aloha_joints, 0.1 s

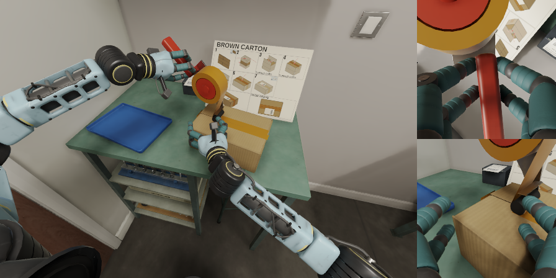R joints 38 4 -67 98 -25 -48 148, 532 171 129, 84 53 -12, 54 -84 1, 77, tips 19 -47 131, 19 47 131, -19 48 131, -19 -48 131. L joints 79 74 -69 107 76 -30 -34, 629 262 277, 86 -41 -30, 15 76 -63, 15, tips 19 15 131, 19 -16 129, -19 -13 130, -19 18 131. Torso joints 656. Base. Head 18 46. Camera 129 27 508, 66 22 -71, 31 -95 0
[1.380, 1.286, -1.198, 1.875, 1.318, -0.519, -0.588, 0.13, 0.019, 0.015, 0.131, 0.019, -0.016, 0.129, -0.019, -0.013, 0.130, -0.019, 0.018, 0.131, 0.663, 0.065, -1.165, 1.710, -0.442, -0.835, 2.587, 0.69, 0.019, -0.047, 0.131, 0.019, 0.047, 0.131, -0.019, 0.048, 0.131, -0.019, -0.048, 0.131, 0.656, 0.000, 0.000, 0.000, 0.317, 0.795]

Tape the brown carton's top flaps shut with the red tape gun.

[1.332, 1.333, -1.181, 1.757, 1.635, -0.462, -0.893, 0.00, 0.018, -0.017, 0.112, 0.018, 0.027, 0.099, -0.020, 0.026, 0.102, -0.020, -0.030, 0.093, 0.659, 0.062, -1.163, 1.704, -0.441, -0.833, 2.594, 0.70, 0.019, -0.047, 0.131, 0.019, 0.048, 0.131, -0.019, 0.044, 0.131, -0.019, -0.047, 0.131, 0.656, 0.000, 0.000, 0.000, 0.318, 0.795]
